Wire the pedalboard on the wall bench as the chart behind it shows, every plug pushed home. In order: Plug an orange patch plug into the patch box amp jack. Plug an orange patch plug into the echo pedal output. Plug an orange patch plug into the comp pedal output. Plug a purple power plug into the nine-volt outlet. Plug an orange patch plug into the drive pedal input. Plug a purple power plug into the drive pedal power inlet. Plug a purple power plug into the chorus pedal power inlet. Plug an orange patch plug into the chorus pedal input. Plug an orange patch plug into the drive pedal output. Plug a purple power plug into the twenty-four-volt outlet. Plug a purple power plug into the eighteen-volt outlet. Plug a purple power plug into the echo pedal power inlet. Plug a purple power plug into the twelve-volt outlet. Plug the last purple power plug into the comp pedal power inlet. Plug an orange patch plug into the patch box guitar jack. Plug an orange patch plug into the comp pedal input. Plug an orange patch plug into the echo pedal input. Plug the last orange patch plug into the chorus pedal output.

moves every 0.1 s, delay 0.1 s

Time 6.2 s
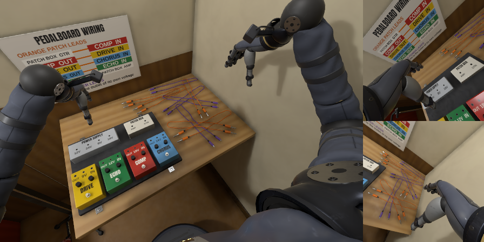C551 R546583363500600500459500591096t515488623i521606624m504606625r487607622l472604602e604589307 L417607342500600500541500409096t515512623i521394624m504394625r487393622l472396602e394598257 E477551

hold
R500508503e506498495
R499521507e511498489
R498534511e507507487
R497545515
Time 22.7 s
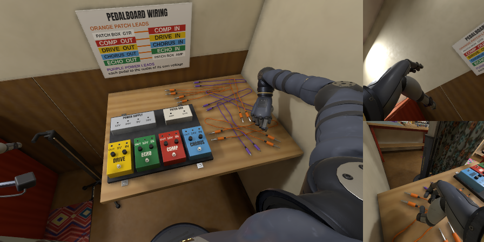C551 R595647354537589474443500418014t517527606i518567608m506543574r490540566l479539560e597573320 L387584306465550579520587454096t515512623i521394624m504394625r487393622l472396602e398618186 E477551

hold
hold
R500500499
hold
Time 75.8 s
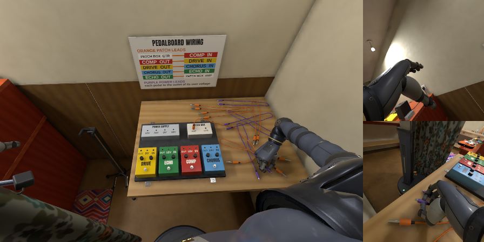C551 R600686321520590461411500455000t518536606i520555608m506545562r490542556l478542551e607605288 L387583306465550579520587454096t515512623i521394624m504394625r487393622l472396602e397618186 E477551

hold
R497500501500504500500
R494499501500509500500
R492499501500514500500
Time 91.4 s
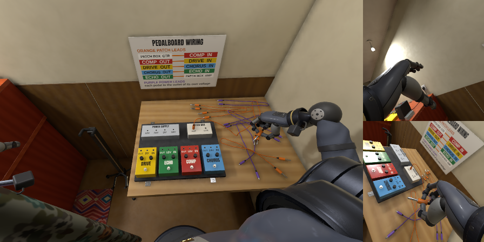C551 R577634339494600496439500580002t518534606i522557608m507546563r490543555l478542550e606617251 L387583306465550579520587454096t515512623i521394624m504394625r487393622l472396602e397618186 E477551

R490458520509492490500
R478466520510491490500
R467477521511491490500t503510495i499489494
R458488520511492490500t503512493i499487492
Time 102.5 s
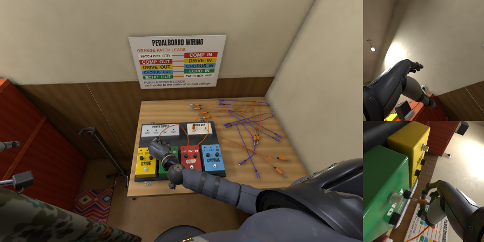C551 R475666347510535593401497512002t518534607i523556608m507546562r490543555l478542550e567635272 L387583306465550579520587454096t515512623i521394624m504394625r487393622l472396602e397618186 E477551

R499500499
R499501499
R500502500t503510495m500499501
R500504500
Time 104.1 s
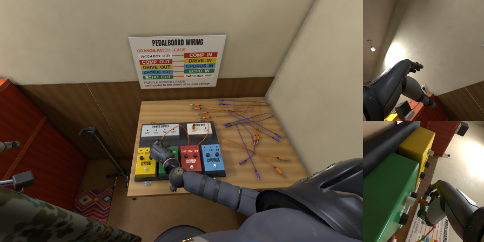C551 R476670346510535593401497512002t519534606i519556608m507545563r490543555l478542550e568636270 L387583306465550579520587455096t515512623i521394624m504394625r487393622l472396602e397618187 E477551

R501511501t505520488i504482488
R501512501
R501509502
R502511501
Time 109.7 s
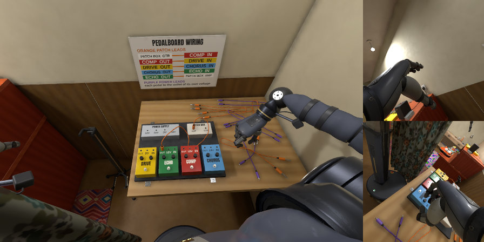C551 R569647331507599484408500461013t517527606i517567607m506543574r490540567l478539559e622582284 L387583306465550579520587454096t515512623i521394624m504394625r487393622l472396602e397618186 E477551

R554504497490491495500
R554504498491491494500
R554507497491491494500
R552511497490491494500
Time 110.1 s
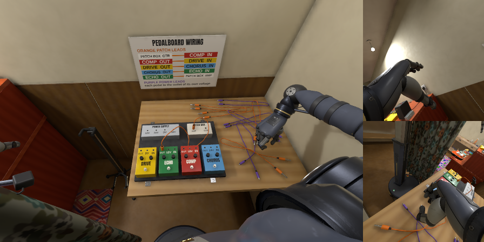C551 R593648330516595473414500449014t517527606i517567607m506543574r490540567l478539559e622579287 L387583306465550579520587454096t515512623i521394624m504394625r487393622l472396602e397618186 E477551

R547520498490491493500e488515514
R538529498492492494500e485519516
R522531499494494495500e484522512
R506528499497496497500
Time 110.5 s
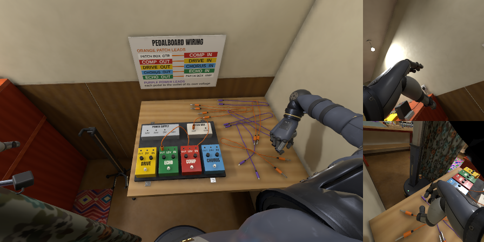C551 R609657329525591465419500441014t517527606i517567607m506543574r490540567l478539559e618584291 L387583306465550579520587454096t515512623i521394624m504394625r487393622l472396602e397618186 E477551

R499517499499498498500
R499506499
hold
hold
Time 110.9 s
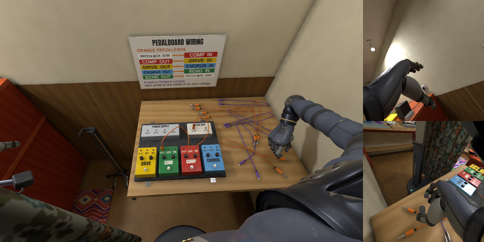C551 R610662329527589464420500439014t517527606i517567607m506543574r490540567l478539559e614590294 L387583306465550579520587454096t515512623i521394624m504394625r487393622l472396602e397618186 E477551

R500501500
R500505500e499505500 L500505500e501505500
R499513500e500513500 L500513500e501513500
R499520500e499520501 L500520500e501520500
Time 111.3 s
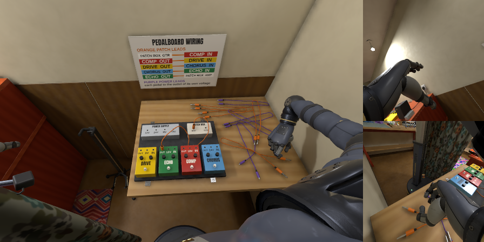C551 R610663329527589464420500439014t517527606i517567607m506543574r490540567l478539559e614590294 L387583306465550579520587454096t515512623i521394624m504394625r487393622l472396602e397619186 E477551

R500524500e498523501 L500525500e503523499
R501525500e498523501 L500525500e503523498
R501523500e499522501 L500522500e501521499
R500519500e500520500 L499519500e499520500
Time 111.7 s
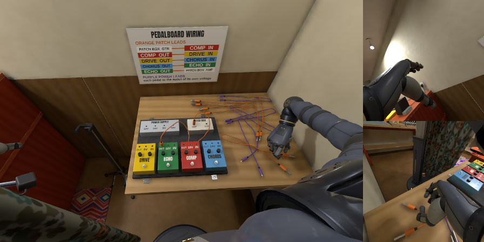C551 R610664329527589464420500439014t517527606i517567607m506543574r490540567l478539559e613591294 L387585306465550579520587454096t515512623i521394624m504394625r487393622l472396602e398619185 E477551

R500513500e503516499 L499514500e495517502
R500506499e503508499 Le494509502
hold
hold
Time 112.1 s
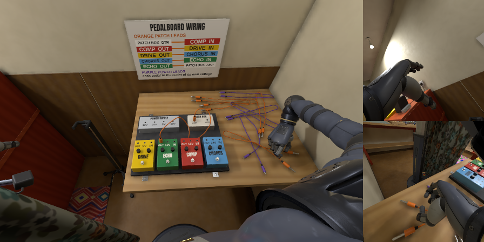C551 R610662329528589464421500439014t517527606i517567607m506543574r490540567l478539559e614590293 L387582306465550579520587455096t515512623i521394624m504394625r487393622l472396602e397618186 E477551

hold
hold
R508513490500502500500 L500501500
R515525480499504500500
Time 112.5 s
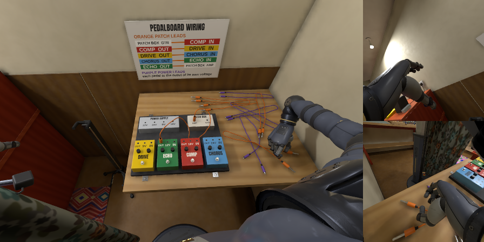C551 R611665327527589464420501440014t517527606i517567607m506543574r490540567l478539559e615590293 L387583306465550579520587454096t515512623i521394624m504394625r487393622l472396602e397618186 E477551

R514527482
R508522490
R503515495
R501509497
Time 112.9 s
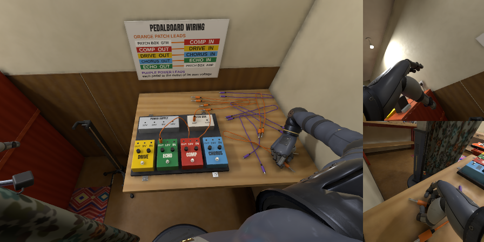C551 R615675322526589463418500442014t517527606i517567607m506543574r490540567l478539559e613594291 L387583306465550579520587454096t515512623i521394624m504394625r487393622l472396602e397618186 E477551

R501506499
R500504499
hold
hold
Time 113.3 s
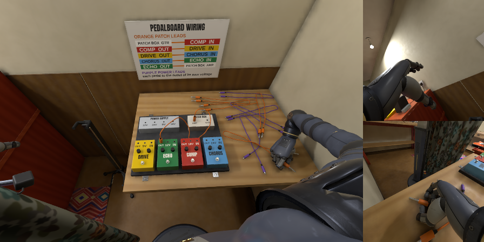C551 R616676322526589463418500442013t518527606i517567607m506543574r490540566l478539559e613595291 L387583306465550579520587454096t515512623i521394624m504394625r487393622l472396602e397618186 E477551

R500502500t499500501r500500499
Ri500499501
hold
Rt499499501
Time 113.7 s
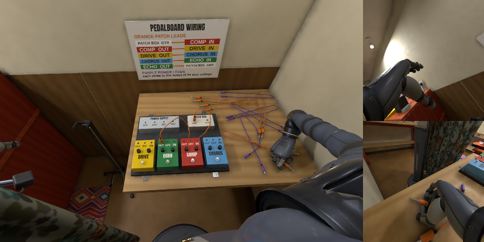C551 R616676322526589463418500442013t518527606i517567608m506543574r490540566l478538559e613595291 L387583306465550579520587454096t515512623i521394624m504394625r487393622l472396602e397618186 E477551

hold
hold
hold
hold
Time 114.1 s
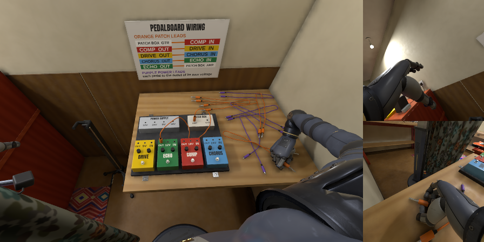C551 R616676322526589463418500442013t518527606i517567608m506543574r490540566l478538559e613595291 L387583306465550579520587454096t515512623i521394624m504394625r487393622l472396602e397618186 E477551

Rt498499501
Rt499505500i500495500
Rt500505500
Ri501495500
Ri501495500
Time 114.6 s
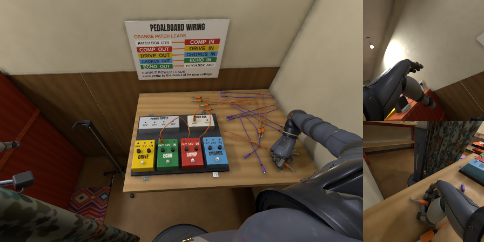C551 R616676322526589463418500442008t518530606i518563608m506543574r490540566l478538559e613595291 L387583306465550579520587454096t515512623i521394624m504394625r487393622l472396602e397618186 E477551

Ri501495500
Ri500495500
Rt499497500i500495500
Rt499500500i500499500
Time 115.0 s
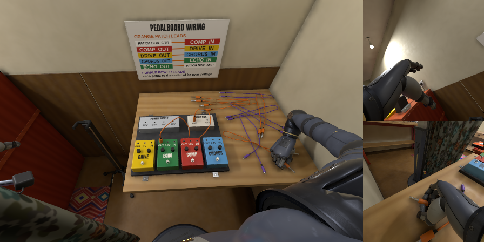C551 R616676322526589463418500442005t518531606i518558608m506543574r490540566l478538559e613595291 L387583306465550579520587454096t515512623i521394624m504394625r487393622l472396602e397618186 E477551

Rt499503499i500498499m500500499l501501500
Rt500506499i501496498m500500497r500500497l501501498
Rt500505498
Rt500504498m500500497r500500497l501500497
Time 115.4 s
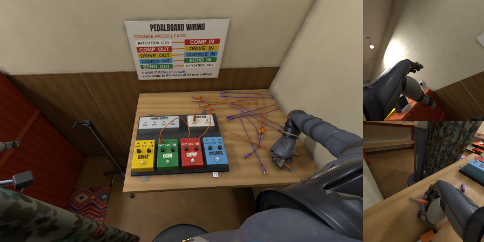C551 R616676322526589463418500442003t518533606i519557608m506543572r490540564l479539558e612595291 L387583306465550579520587454096t515512623i521394624m504394625r487393622l472396602e397618186 E477551

Rm500500497r500500497
Rt500504499m500500497r500500497l500500498
Rm500500497r500500497l500500498
R500501499t500507497i501492496m500500497r500500497l500500498
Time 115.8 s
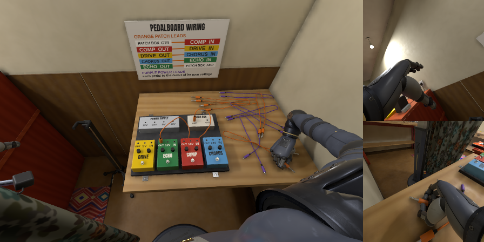C551 R616676322526589463418500442002t518534606i519557608m506543569r490540561l479539555e612595291 L387583306465550579520587454096t515512623i521394624m504394625r487393622l472396602e397618186 E477551

R501498498t501514493i503486492m500500497r500501498l500501498
R501491498t502519489i504481488
R499481501t502516491i504484490m500501498r499501498l500501498
R498474502t501513494i502488493m500501497r499501498l500501498
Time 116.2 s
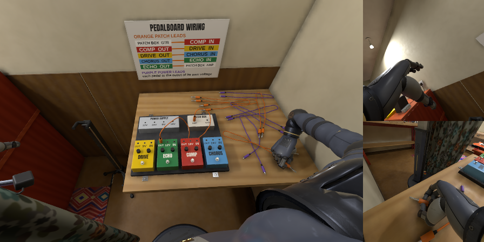C551 R616672321526589463419500442001t518534606i519556608m506544565r490541558l479540553e615592290 L387583306465550579520587454096t515512623i521394624m504394625r487393622l472396602e397618186 E477551

R497470503t501509496i502491495
R498473503m500501498r500501499
R499486502500501500500t502510495r500501499l500501499
hold
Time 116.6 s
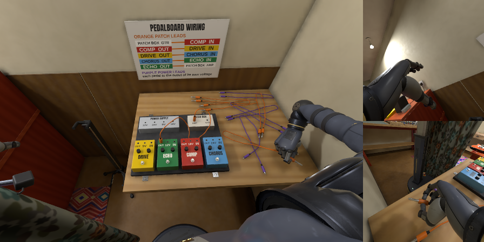C551 R615662323527589463418500442002t517534607i520557608m506545562r490542556l478541551e619585289 L387583306465550579520587454096t515512623i521394624m504394625r487393622l472396602e397618186 E477551

R500500500
hold
hold
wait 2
Re498508497
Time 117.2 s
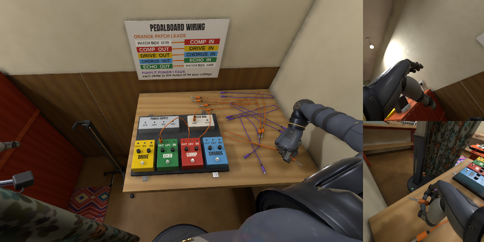C551 R615662323526589463418500443002t517534607i519557608m506545562r490542556l478542551e619585289 L387583306465550579520587454096t515512623i521394624m504394625r487393622l472396602e397618186 E477551

R499499501
R494492501503501502500
R487481504507503504500e512483489
R482473505509505505500t502511494i501490495r500501500e515476486
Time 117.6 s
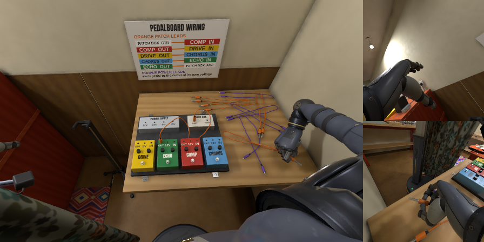C551 R613661323525590464418500443002t517534607i519557608m506545562r490542556l478542551e619586287 L387583306465550579520587454096t515512623i521394624m504394625r487393622l472396602e397618186 E477551

R479470505510506506500e515472486
R476468507511506507500t502513493i502488494e512481482
R472466508512507508500t503515491i503486492e509495477
R470465509514507508500t503518489i504484490e506507473
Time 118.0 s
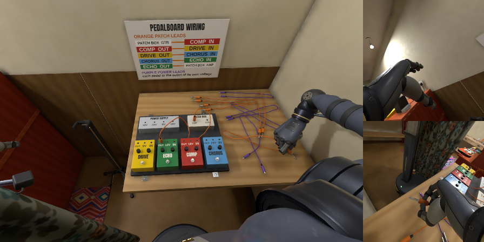C551 R604648326514596477414501450002t518534606i518557608m506545562r490543556l478542551e625576281 L387583306465550579520587454096t515512623i521394624m504394625r487393622l472396602e397618186 E477551

R468464511515507507500t503520487i504482488
R465464512515508507500
R463466514515508507500t502520487
R462469515516508507500
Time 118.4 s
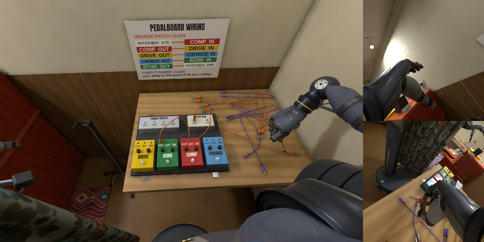C551 R589633331502600498408501460002t519534606i519556608m506545562r490543556l478542551e627581271 L387583306465550579520587454096t515512623i521394624m504394625r487393622l472396602e397618186 E477551

R461472515516508507500
R460474514516508506500
R458480512516507506500
R456487511516507505500
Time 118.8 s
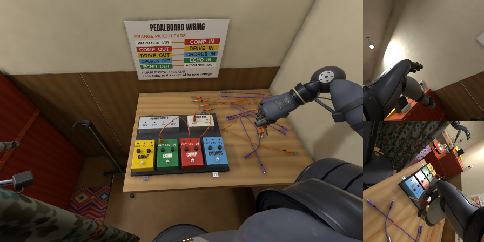C551 R569619339493597525404500473001t518535606i519557608m506545562r490543556l478542551e625588267 L387583306465550579520587454096t515512623i521394624m504394625r487393622l472396602e397618186 E477551

R454494510517508504500
R452501508517508504500
R451507506517507504500
R450511505517507503500e493512506
